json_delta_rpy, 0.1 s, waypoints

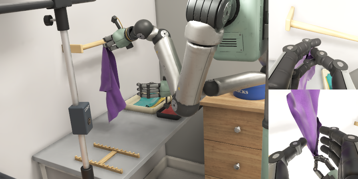R 483 10 978, 92 39 5, -39 92 1, 27, tips 0 -22 144, 23 21 146, 0 22 146, -23 22 147. L 603 64 1195, 94 -19 -27, -12 -96 24, 0, tips 0 3 143, 23 5 143, 0 -12 149, -23 7 143. Base. Camera -246 1092 1393, 55 -78 -31, -83 -55 -9

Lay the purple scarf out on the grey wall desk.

{"right": {"position": {"x": 11.1, "y": 19.4, "z": 0.0}, "rotation": {"roll": 0.0, "pitch": -0.1, "yaw": -0.3}, "grip": 0.15, "thumb": {"thumb_x": 0.0, "thumb_y": 3.2, "thumb_z": -0.5}, "index": {"index_x": 0.0, "index_y": -1.6, "index_z": -0.5}, "middle": {"middle_x": 0.0, "middle_y": -2.9, "middle_z": -0.4}, "ring": {"ring_x": 0.0, "ring_y": -2.9, "ring_z": -0.9}}, "left": {"position": {"x": -0.1, "y": -0.1, "z": 0.1}, "rotation": {"roll": 0.8, "pitch": -0.1, "yaw": 0.0}, "grip": 0.01, "thumb": {"thumb_x": 0.0, "thumb_y": -11.8, "thumb_z": -6.5}, "index": {"index_x": 0.0, "index_y": -0.4, "index_z": -0.2}, "middle": {"middle_x": 0.0, "middle_y": 15.7, "middle_z": -6.2}, "ring": {"ring_x": 0.0, "ring_y": -0.7, "ring_z": -0.3}}}
